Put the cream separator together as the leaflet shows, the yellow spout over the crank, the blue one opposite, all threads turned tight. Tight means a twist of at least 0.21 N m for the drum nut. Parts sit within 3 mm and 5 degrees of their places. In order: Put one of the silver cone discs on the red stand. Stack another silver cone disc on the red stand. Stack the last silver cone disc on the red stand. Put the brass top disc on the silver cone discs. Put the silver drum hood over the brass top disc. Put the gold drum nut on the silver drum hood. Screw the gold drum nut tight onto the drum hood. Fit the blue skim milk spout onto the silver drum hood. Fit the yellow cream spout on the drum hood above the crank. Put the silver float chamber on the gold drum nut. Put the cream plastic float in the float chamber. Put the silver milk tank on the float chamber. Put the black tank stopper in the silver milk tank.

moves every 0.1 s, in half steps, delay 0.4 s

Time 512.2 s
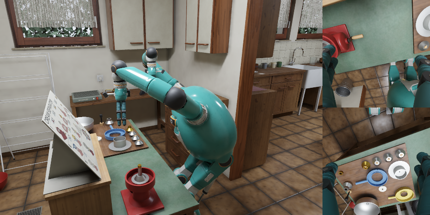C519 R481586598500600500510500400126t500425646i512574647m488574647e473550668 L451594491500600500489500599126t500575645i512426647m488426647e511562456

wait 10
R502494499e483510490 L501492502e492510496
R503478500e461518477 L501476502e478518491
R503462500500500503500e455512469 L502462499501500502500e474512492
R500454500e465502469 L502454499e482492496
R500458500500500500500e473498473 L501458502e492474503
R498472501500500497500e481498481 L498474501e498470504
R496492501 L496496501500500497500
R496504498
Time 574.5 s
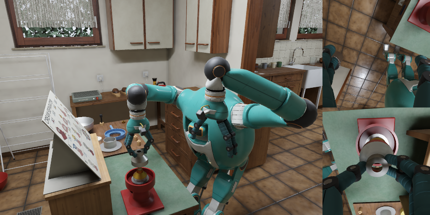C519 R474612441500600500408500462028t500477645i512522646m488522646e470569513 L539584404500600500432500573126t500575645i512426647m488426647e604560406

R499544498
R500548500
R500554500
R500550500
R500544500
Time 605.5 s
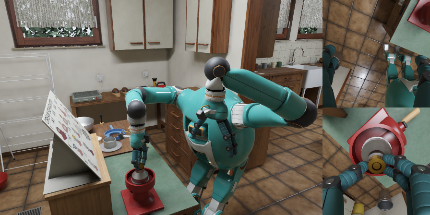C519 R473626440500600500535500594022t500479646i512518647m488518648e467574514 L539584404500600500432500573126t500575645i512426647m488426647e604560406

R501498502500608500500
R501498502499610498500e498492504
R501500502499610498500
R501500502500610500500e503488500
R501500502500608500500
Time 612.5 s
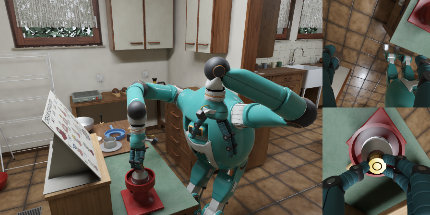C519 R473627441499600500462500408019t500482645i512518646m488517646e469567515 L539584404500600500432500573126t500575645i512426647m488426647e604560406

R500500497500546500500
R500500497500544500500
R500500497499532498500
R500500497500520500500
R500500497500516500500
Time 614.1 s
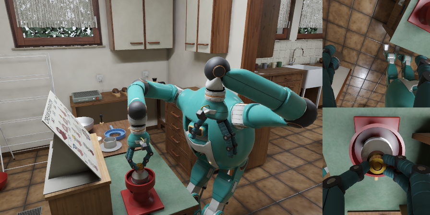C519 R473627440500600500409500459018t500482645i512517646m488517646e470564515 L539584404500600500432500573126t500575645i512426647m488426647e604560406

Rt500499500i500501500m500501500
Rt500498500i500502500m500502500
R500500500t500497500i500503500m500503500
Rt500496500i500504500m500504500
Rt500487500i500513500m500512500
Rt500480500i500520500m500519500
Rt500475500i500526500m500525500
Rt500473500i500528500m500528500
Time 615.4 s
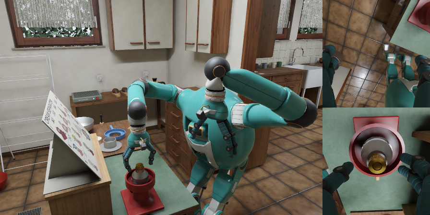C519 R473627440500600500408500461084t500449646i512551647m488550647e471564514 L539584404500600500432500573126t500575645i512426647m488426647e604560406

Rt500492496
hold
hold
hold
hold
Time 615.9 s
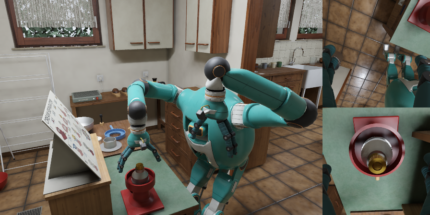C519 R473627440500600500408500461126t500415640i512584640m488585640e471564514 L539584404500600500432500573126t500575645i512426647m488426647e604560406

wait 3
R500498500
hold
R500496500
R500492500
R496472505
R493454515499500498500
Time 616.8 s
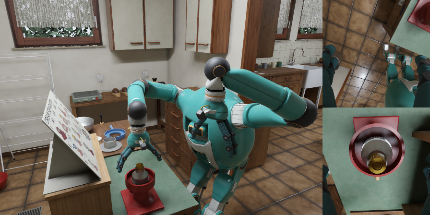C519 R473626440500600500408500461126t500413638i512585639m488586640e471564514 L539584404500600500432500573126t500575645i512426647m488426647e604560406

R487452537
R478466561e464462559
R467486586
R461504606
R457520614
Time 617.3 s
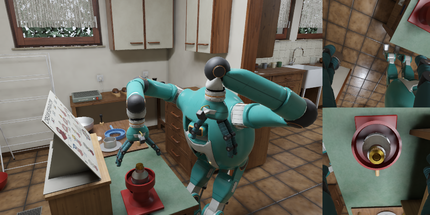C519 R473619443500600500408500461126t500413638i512586639m488586640e470561516 L539584404500600501432500573126t500575645i512426647m488426647e604560406

R455524615e451494608
R458528615e460498611
R459528617e466508609
R456528616e473514612
R456526616e484512613
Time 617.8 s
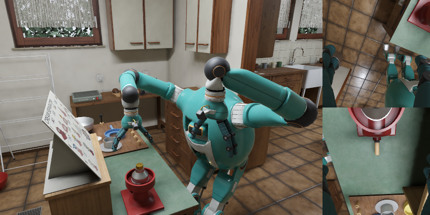C519 R463619469500600499408500462126t500413638i512586639m488586640e456555540 L539584404500600501432500573126t500575645i512426647m488426647e604559406

R456528616e492516615
R458528615e501518613
R457526614
R455528615
R455528615
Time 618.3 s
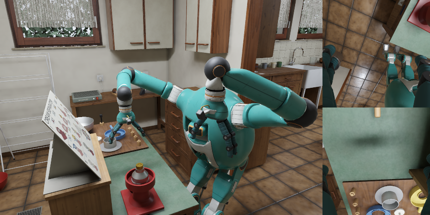C519 R452626500500600499408500461126t500413638i512586639m488586640e448557571 L539584404500600501432500573126t500575645i512426647m488426647e604560406

R455528615
R455526615
R458526615
R456528616
R455528615
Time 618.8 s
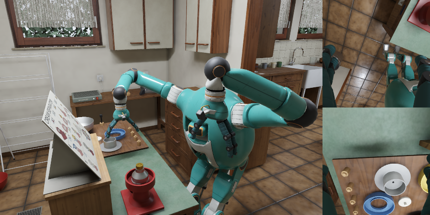C519 R440634532501600499408500461126t500413638i512586639m488586640e451563602 L539584404500600501432500573126t500575645i512426647m488426647e604560406

R457526611
R458526605
R464522593501500502500e540514540
R471518576e529514529
R479512553
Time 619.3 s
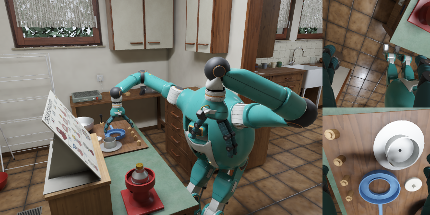C519 R429641564501600500408501461126t500413638i512586639m488586640e464570625 L539584404500600501432500573126t500575645i512426647m488426647e604560406

R486508532
R495506516
hold
hold
R499498498
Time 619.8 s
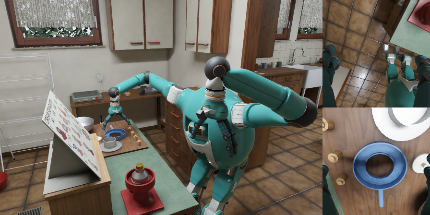C519 R421646584501600500408501461126t500413638i512586639m488586640e473573635 L539584404500600500432500573126t500575645i512426647m488426647e604559406

R498500501
R493506508
R489512515
R483520525
R481528529
R482534526500500503500
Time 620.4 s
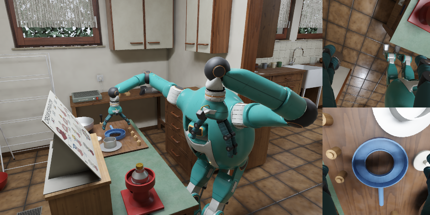C519 R420647586500600500408500461126t500413638i512586639m488586640e473574635 L539584404500600500432500573126t500575645i512426647m488426647e604559406

R485540521
R491544512
R498544504
R500536500
R500526500
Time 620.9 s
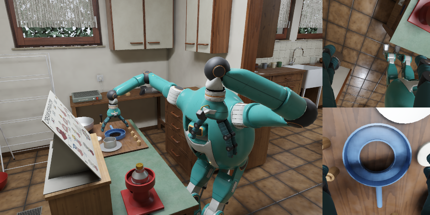C519 R416654592500600500408500461126t500413638i512586639m488586640e473573635 L539584404500600500432500573126t500575645i512426647m488426647e604559406

R500514500
hold
hold
hold
Rt500512507i500492505m500490506
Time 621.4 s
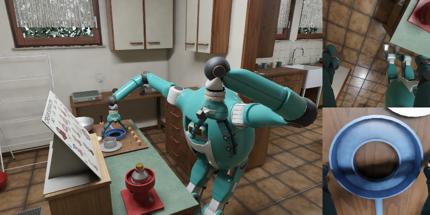C519 R415663593500600500408500461126t500413638i512586639m488586640e470573633 L539584404500600500432500573126t500575645i512426647m488426647e604559406

Rt500515507i500489507m500487507
Rt500513506i500489507m500487506
Rt500499499i500496502m500499500
R500502500t500504502m500495502
Rt500512505i500492502m500490504
Rt500520507i500489503m500486505
Ri500489504m500486505
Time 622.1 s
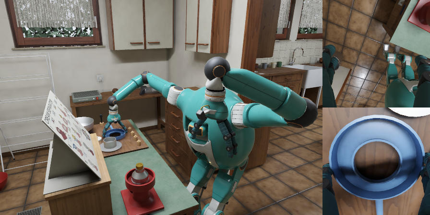C519 R415663593499600500408499461126t500421643i512580644m488579644e470573633 L539584404500600500432500573126t500575645i512426647m488426647e604559406

Ri500488504m500485505
Rm500484506
Ri500488505
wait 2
R500486497
R502468496499498498500
R509446488500488500500
R518428477500478500500e518504514
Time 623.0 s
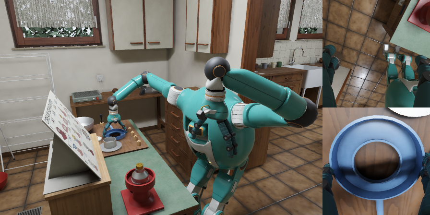C519 R415663593500600500408500461126t500423644i512578644m488579644e470573632 L539584404500600500432500573126t500575645i512426647m488426647e604559406

R529414459500466500500e513506511
R542410442500456500500e506504505
R551412428501448502500e496496495
R556420421502442499500e486492488
R559426415502438499500e472490476
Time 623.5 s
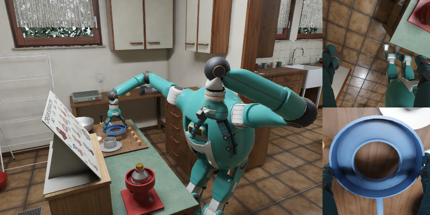C519 R418651590500600500413500451126t500423644i512578644m488578644e473573635 L539584404500600500432500573126t500575645i512426647m488426647e604560406

R557430409500436500500
R556440404500432500500
R554448398500430500500
R551458390500428500500
R548466386500428500500
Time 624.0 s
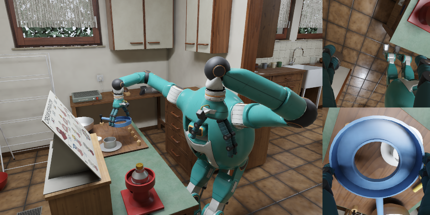C519 R432629568500600500449500414126t500423644i512578644m488578644e471573633 L539584404500600500432500573126t500575645i512426647m488426647e604560406

R546474384499426498500
R544480384499426498500e459460394
R540486382500426500500e466460383
R537490378500424500500
R537496378500426500500
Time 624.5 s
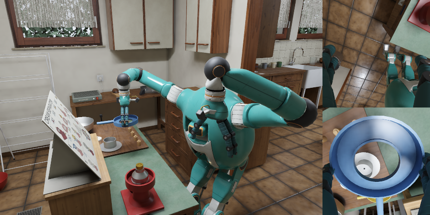C519 R446617539499600500515500401126t500423644i512578644m488578644e458564615 L539584404500600500432500573126t500575645i512426647m488426647e604560406

R536502377498426501500
R533504376497428500500e496496376
R532502378497430500500i500489504e506500376
R533502376498432501500e514506378
R534504378498436501500e524510378
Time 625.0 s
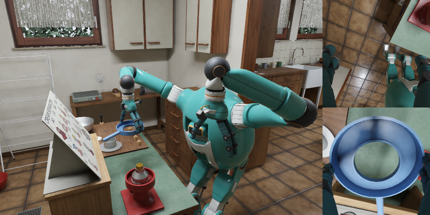C519 R456614507500600501575501434126t500423644i512578644m488578644e449556583 L539584404500600500432500573126t500575645i512426647m488426647e604560406

R534504378498440501500e532518382
R532504378498442501500e545518382
R530506381498448501500
R528510390498456501500
R524522408497466500500
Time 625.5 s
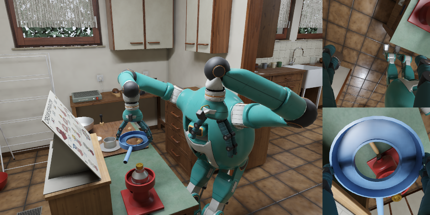C519 R465615473501600501600500492126t500422644i512578644m488578644e451557549 L539584404500600500432500573126t500575645i512426647m488426647e604560406

R516532431496476501500
R508544460497488502500
R503550480e508520484
R500548493
R499536498
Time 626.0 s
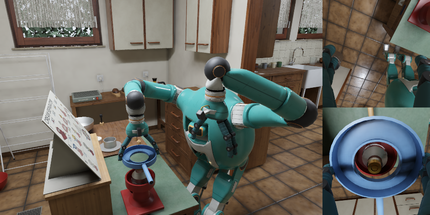C519 R473619444501600501594499534126t500422644i512578644m488578644e465564519 L539584404500600500432500573126t500575645i512426647m488426647e604560406

R498520501
hold
hold
hold
R500502500499500498500
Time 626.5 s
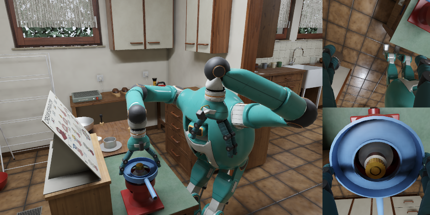C519 R473631440500600500593500537126t500422644i512578644m488578644e468571514 L539584404500600500432500573126t500575645i512426647m488426647e604560406

R498506501496502498500
R497508502495502496500t500518506i500490504m500483506
R498510504495502496500
R500512503495500496500
R498510501496500498500
R498508501
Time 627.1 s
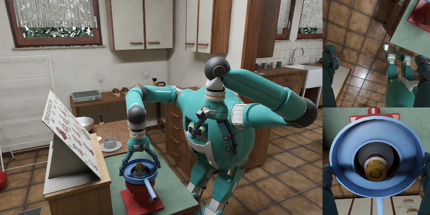C519 R473632440501600499593500536126t500422644i512578644m488578644e467572515 L539584404500600500432500573126t500575645i512426647m488426647e604560406

R500510500
R500510500
hold
R501502502
hold
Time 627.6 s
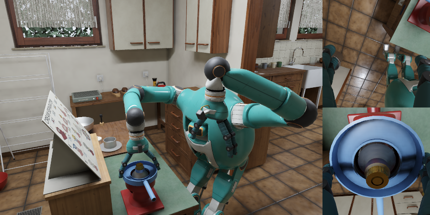C519 R473635441503600495594499535126t500423644i512578644m488578644e464573517 L539584404500600500432500573126t500575645i512426647m488426647e604560406

hold
R500502500t500512505i500493503m500488505
Rt500503502i500498501m500497502
R500500500t500499499i500501499m500501499
Rt500498498i500502498m500502498
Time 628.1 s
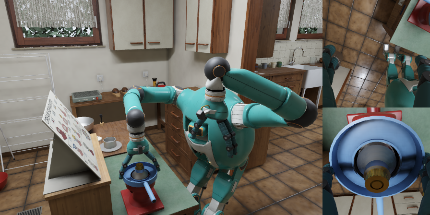C519 R473636441502600495594499535126t500422644i512578644m488579644e464574517 L539584404500600500432500573126t500575645i512426647m488426647e604560406

Rt500498498i500504498m500503498
Rt500495497i500505497m500504497
Rt500493495i500506496m500506496
Rt500494497i500503498m500504497
Ri500502499
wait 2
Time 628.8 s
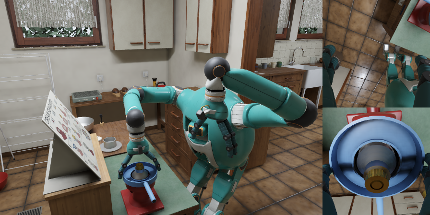C519 R473636441503600495594499535126t500416640i512584641m488583641e464574517 L539584404500600500432500573126t500575645i512426647m488426647e604560406

hold
R500498500501500502500
R499496498505500504500
R500490500508500504500
R499470506507502502500
R497452517
R491450542500506500500e477460537
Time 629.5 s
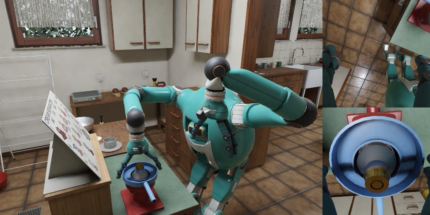C519 R473636441502600496594499535126t500413638i512586639m488586639e464574517 L539584404500600500432500573126t500575645i512426647m488426647e604560406

R484462566500508500500
R476482592500512500500
R475500611502514499500
R470512619502516499500e445486610
R470516621502516499500e454488613
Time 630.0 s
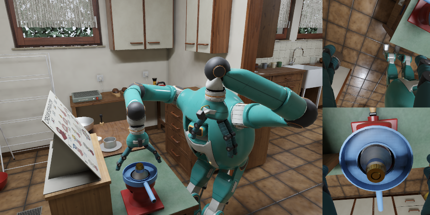C519 R472627445500600500594500533126t500413638i512586639m488586639e464568519 L539584404500600501432500573126t500575645i512426647m488426647e604560406

R470518621502518499500e462496614
R467522621502520499500e469506617
R462522617502520499500e479506617
R454520613502520499500e489508617
R443522609502520499500e499510613
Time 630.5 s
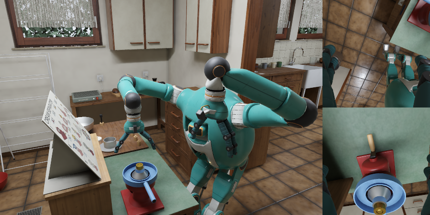C519 R465627474500600499598500521126t500413638i512586639m488586639e449563547 L539584404500600501432500573126t500575645i512426647m488426647e604559406

R433522604500520500500e507514607
R421520595500520500500e512514598
R414522586502522499500e515514581
R404522575503522500500
R397522569501520502500
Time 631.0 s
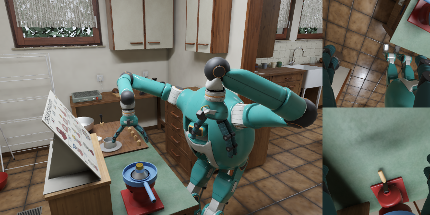C519 R454633505500600500600500502126t500413638i512586639m488586639e444565579 L539584404500600501432500573126t500575645i512426647m488426647e604560406

R389520559501518502500
R386520551500518500500
R384520541500518500500
R382520535501518502500e488510474
R384518528500516503500
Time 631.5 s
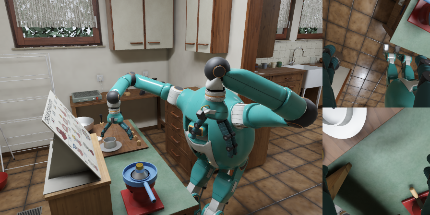C519 R430638528501600500598499482126t500413638i512586639m488586639e448569600 L539584404500600501432500573126t500575645i512426647m488426647e604560406

R389514525500512503500
R407514521501510502500
R425512516501508502500
R445508510
R465506506500500503500
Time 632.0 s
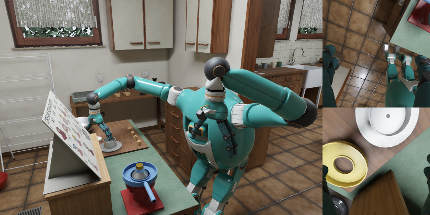C519 R398644540501600500594499466126t500413638i512586639m488586639e446574596 L539584404500600500432500573126t500575645i512426647m488426647e604560406

R484502502
hold
R499500498
hold
hold
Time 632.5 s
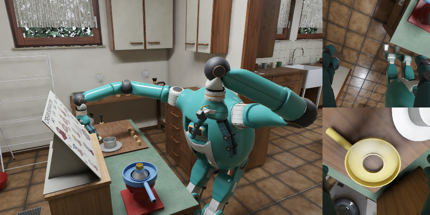C519 R380647545501600500592499461126t500413638i512586639m488586639e442579585 L539584404500600500432500573126t500575645i512426647m488426647e604560406

R496506491
R490514483
R487522475
R484530472
R485538473501500502500
R487542479
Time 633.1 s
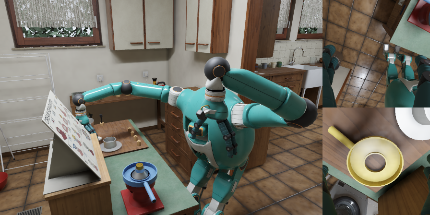C519 R379647545500600500592500461126t500413638i512586639m488586639e441580584 L539584404500600500432500573126t500575645i512426647m488426647e604560406

R493544490
R498544497
R500536500e498514494
R500526500e500506493
R500512500
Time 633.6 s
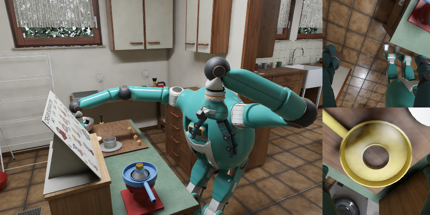C519 R375656538500600500592500461126t500413638i512586639m488586639e440587574 L539584404500600500432500573126t500575645i512426647m488426647e604560406

R500504500
hold
hold
Rt500507504i500495503m500497502
Rt500514507i500487507m500489507
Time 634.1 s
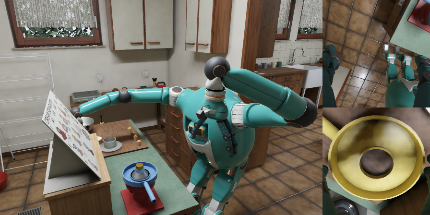C519 R375664538500600500592500461126t500413638i512586639m488586639e440590571 L539584404500600500432500573126t500575645i512426647m488426647e604559406

R500498500t500514507m500489507
Ri500490505m500489506
Rt500500499i500499500m500500499
Rt500507503i500494502m500495501
Rt500515505i500489504m500491503
Rt500516506i500488504m500489504
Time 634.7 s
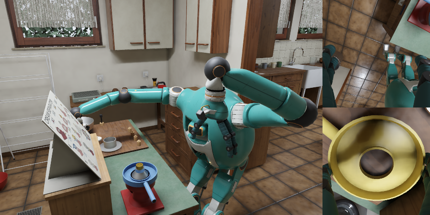C519 R375664538500600500592500461126t500421643i512579643m488580643e440590571 L539584404500600500432500573126t500575645i512426647m488426647e604559406

Rt500518506i500486505m500488505
Rt500517506
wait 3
R500484500
R500464500
R500440500
R500420500
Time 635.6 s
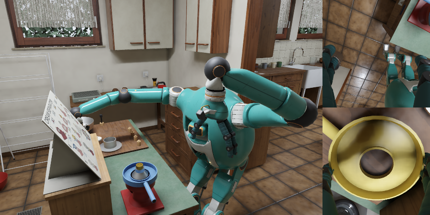C519 R375664538500600500592500461126t500422643i512578644m488579644e440590571 L539584404500600500432500573126t500575645i512426647m488426647e604559406

R500398500
R500384500
R503376500
R513374501e511440492 Le500502500
R533380501e517436520
